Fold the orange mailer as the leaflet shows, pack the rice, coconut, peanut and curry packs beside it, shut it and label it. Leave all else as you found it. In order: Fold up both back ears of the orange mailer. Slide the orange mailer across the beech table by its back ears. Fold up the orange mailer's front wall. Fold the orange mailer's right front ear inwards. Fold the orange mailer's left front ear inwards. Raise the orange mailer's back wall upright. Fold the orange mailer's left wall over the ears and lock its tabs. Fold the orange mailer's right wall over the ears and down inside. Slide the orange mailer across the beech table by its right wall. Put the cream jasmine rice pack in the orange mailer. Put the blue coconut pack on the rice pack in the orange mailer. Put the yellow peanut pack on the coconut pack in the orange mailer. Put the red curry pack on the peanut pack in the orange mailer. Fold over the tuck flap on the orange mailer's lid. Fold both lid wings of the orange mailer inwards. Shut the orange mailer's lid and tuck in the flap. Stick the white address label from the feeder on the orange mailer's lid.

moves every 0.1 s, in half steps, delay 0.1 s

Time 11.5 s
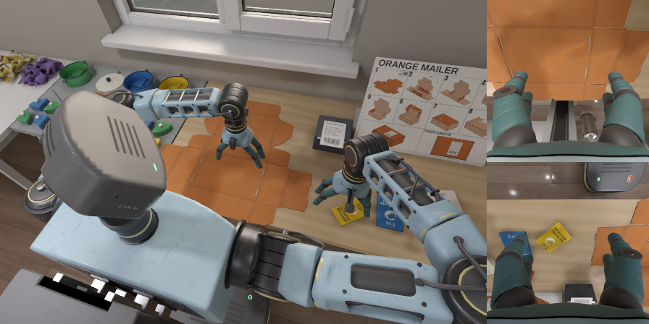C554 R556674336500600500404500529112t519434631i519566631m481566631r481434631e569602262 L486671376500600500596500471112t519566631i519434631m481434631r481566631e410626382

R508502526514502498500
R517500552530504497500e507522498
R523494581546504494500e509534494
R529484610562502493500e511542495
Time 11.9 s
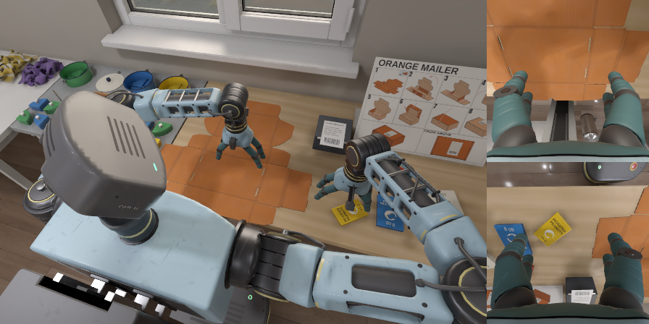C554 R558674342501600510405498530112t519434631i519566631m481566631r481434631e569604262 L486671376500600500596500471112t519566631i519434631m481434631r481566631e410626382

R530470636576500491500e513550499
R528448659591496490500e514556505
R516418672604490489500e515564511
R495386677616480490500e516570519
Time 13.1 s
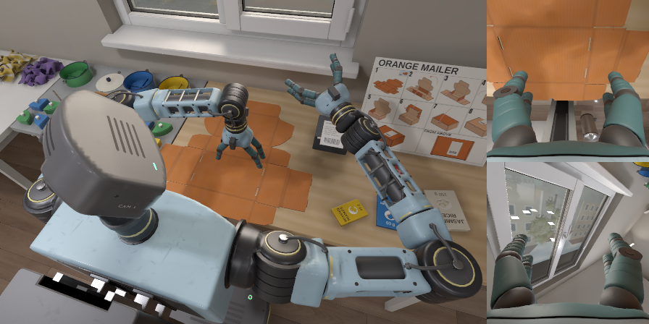C554 R532620404449485585421546461112t519434631i519566631m481566631r481434631e575633282 L486671376500600500596500471112t519566631i519434631m481434631r481566631e410626382

R351564470553416390500
R374608465538418384500
R410636467524424382500
R451648472513430381500
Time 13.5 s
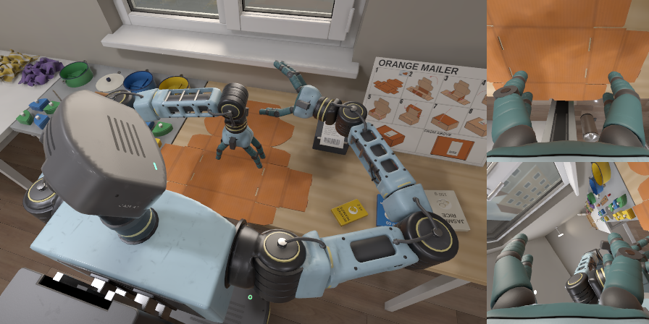C554 R509635398414513549488589456112t519434631i519566631m481566631r481434631e573633297 L486671376500600500596500471112t519566631i519434631m481434631r481566631e410626382

R489644477506440383500e477482580
R522626486501448390500e475474576
R544602495497458399500e475472566
R557576500494468409500e475470558
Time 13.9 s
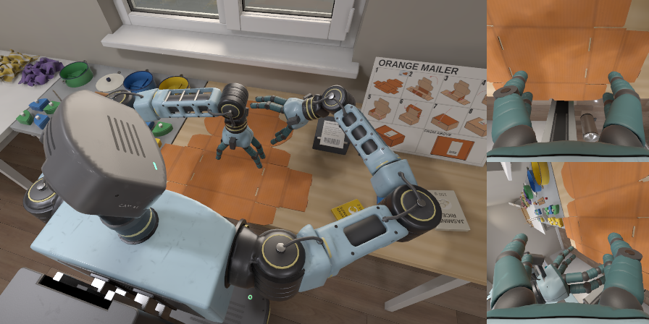C554 R510659395427565523557575466112t519434631i519566631m481566631r481434631e569630309 L486671376500600500596500471112t519566631i519434631m481434631r481566631e410626382

R560552502494478424500
R555534503493484438500
R540518502496490455500
R524508500497494470500
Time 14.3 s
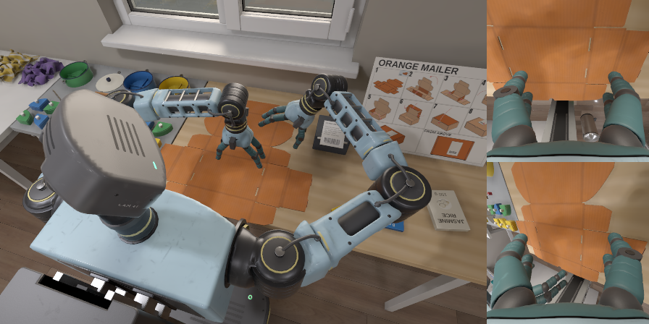C554 R520667395453587513583549472112t519434631i519566631m481566631r481434631e567626314 L486671376500600500596500471112t519566631i519434631m481434631r481566631e410626382

hold
R501500498
hold
hold
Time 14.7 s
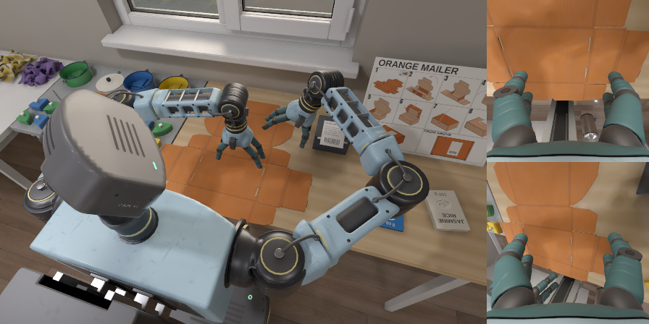C554 R522667396461591512587541473112t519434631i519566631m481566631r481434631e566625316 L486671376500600500596500471112t519566631i519434631m481434631r481566631e410626382

hold
hold
R495496496
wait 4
L494500505
L480502525496502499500
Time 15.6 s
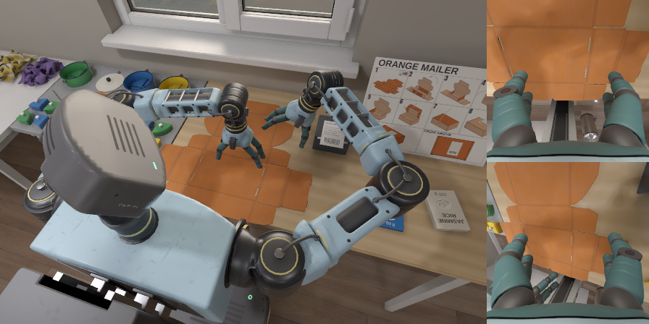C554 R522667395461591512587541473112t519434631i519566631m481566631r481434631e566624316 L486671376500600500596500471112t519566631i519434631m481434631r481566631e410626382

R496498499 L456504557489502495500e447494511
L426504592483504490500e412488515
Re499500504 L395500624481502481500e379480510
Re499500504 L368496641480502473500e357480500
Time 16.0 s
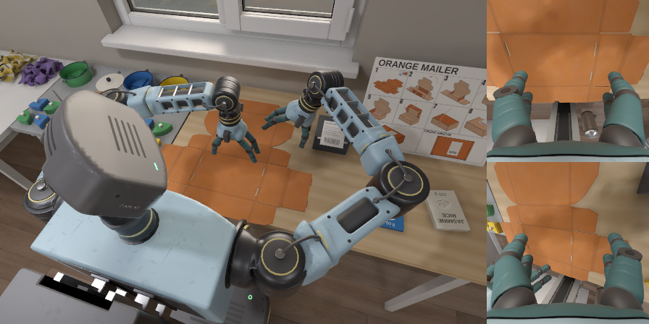C554 R522667395461591512587541473112t519434631i519566631m481566631r481434631e566624316 L479672386503600493595495470112t519566631i519434631m481434631r481566631e397624384

L350490645484500464500e345484486
L341484637491498459500e348486471
L347478619498494459500e365486461
L368480592504494464500e392492461
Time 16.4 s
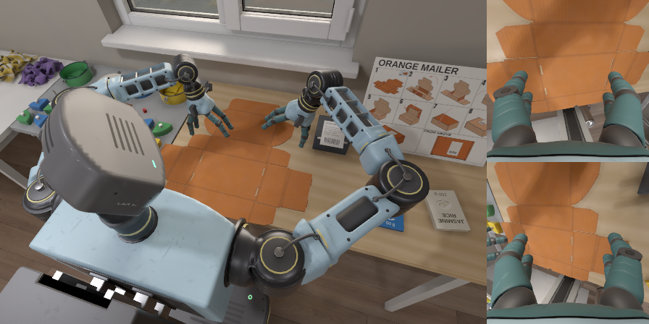C554 R522667395461591512587541473112t519434631i519566631m481566631r481434631e566625316 L454670410524596484592472471112t519566631i519434631m481434631r481566631e371622380

L404482564507494473500e426496469
L444488533
L476496512
L493498502
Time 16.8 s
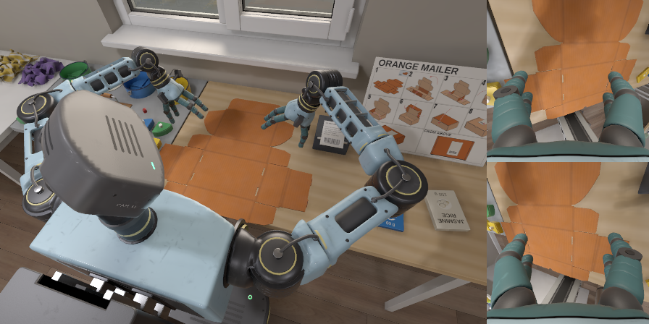C554 R522667395461591512587541473112t519434631i519566631m481566631r481434631e566625316 L439667421539591488587459473112t519566631i519434631m481434631r481566631e361621376

L500500500500500500500
hold
hold
R500500497 L500500497
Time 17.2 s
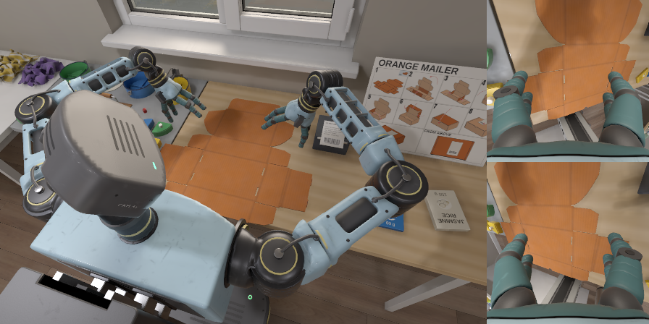C554 R522667395461591512587541473112t519434631i519566631m481566631r481434631e566625316 L439667422539591488587459473112t519566631i519434631m481434631r481566631e361621376

R500510497e500514503 L500510497e503512502
R500526497e499528502 L500524497e503524500
R500536497e500540503 L500536497e503538502
R500536497e499538502 L500534497e503536500
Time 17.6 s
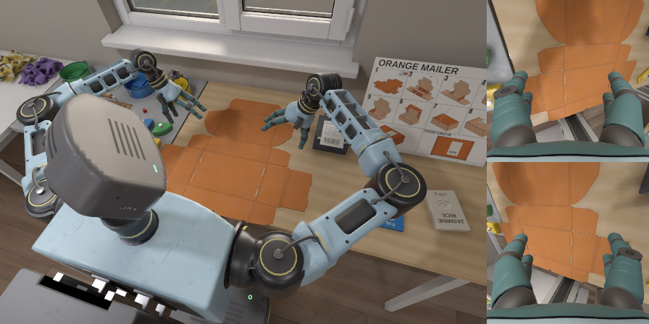C554 R522671395461591512587541473112t519434631i519566631m481566631r481434631e566628316 L439671422539591488587459473112t519566631i519434631m481434631r481566631e361624376

L500520497e505526504
Le505514504
hold
hold
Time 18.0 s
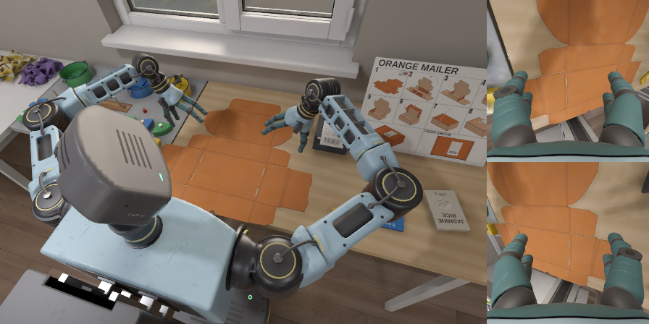C554 R522673395461591512587541473112t519434631i519566631m481566631r481434631e566630316 L439673422539591488587459473112t519566631i519434631m481434631r481566631e361627376

R500500500
R500500500
hold
hold
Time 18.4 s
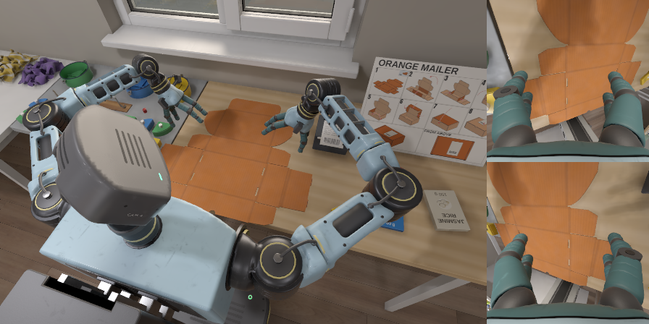C554 R522674395461591512587541473112t519434631i519566631m481566631r481434631e566630316 L439674421539591488587459473112t519566631i519434631m481434631r481566631e361628376

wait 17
R500510497t500512500i500488500m500488500r500512500 L498512499t500488500i500512500m500512500r500488500
R500524497 L498524499
R500532497t500511500i500489500m500489500r500511500 L500532497t500489500i500511500m500511500r500489500
R501536498t500511499i500490499m500490499r500510499 L500534497t500489499i500510499m500510499r500490499
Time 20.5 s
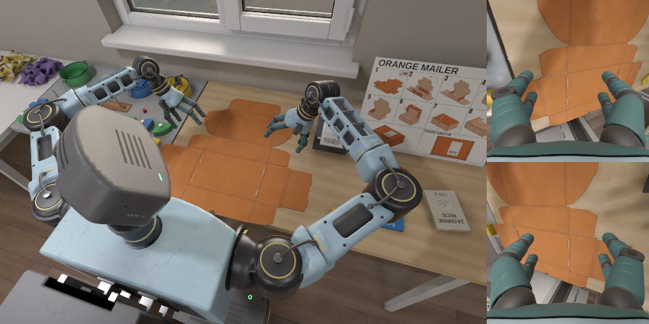C554 R522676395461591512587541473095t519445631i519556632m481556632r481444632e566631316 L439676422539591488587459473095t519555631i519444632m481444632r481556632e361628376

R500536497t500511498i500489499m500489499r500511499 L500536497t500489498i500511500m500511500r500489500
R500536497t500511494i500489496m500489496r500511496 L498536499t500489494i500511496m500511496r500489496
R500536497t500508493i500489489m500489489r500511489 L498536499t500492493i500512489m500512489r500488489
R500536497t500506491i500493491m500493491r500507491 L500536497t500494491i500506494m500506494r500494494
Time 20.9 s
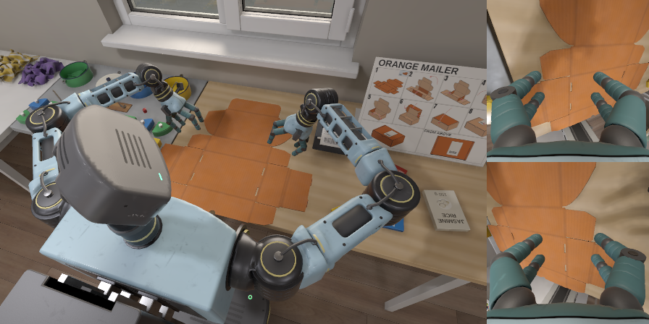C554 R522682395461591512587541473070t519458628i519544629m481544629r481456629e566633316 L439682422539591488587459473070t519542628i519456630m481456630r481544630e361631376

R501536498t500503498i500495499m500495499r500505499 L498534496t500498497i500503497m500503497r500497497
R501536498t500510498i500486499m500486499r500514499 L500534497t500494499i500509500m500509500r500491500
R500536497t500502500i500495499m500495499r500505499 L500534497t500500498i500502496m500502496r500498496
R498534499t500507497i500488495m500488495r500512495 L500536497t500495498i500508498m500508498r500492498
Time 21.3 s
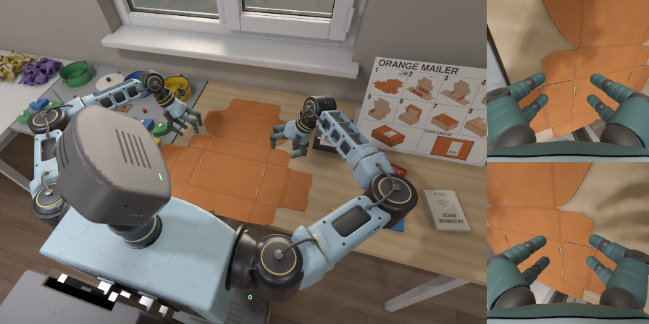C554 R522689395461591512587541473051t519466623i519533624m481534624r481466624e566636315 L439689421539591488587459473057t519537623i519464625m481464625r481536625e361633376

R498536499t500510496i500484493m500484493r500516493 L498536499t500491497i500514497m500514497r500486497
R500536497 L498536499t500502500i500497499m500497499r500503499
R500532497t500492499i500512499m500512499r500488499 L500532497t500505500i500493498m500493498r500507498
R500530497 L501530496t500507500i500490498m500490498r500510498
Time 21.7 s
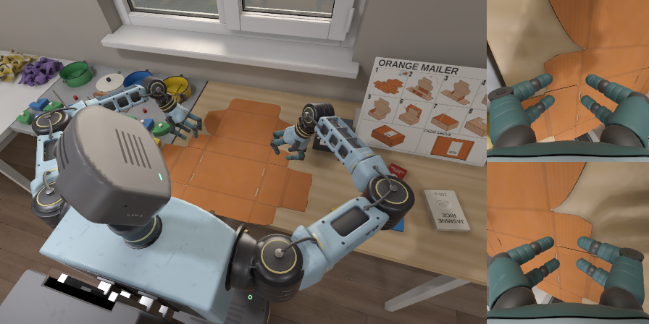C554 R522696395461591512587541473031t519474619i519520618m481520618r481479618e565639316 L439696421539591488587459473052t519535621i519467622m481467622r481533622e362636376

R498526499 L501526496
R497524500 L501524498e506504502
R496524499 L501524498e508504503
R497524498 L501522498e506506502
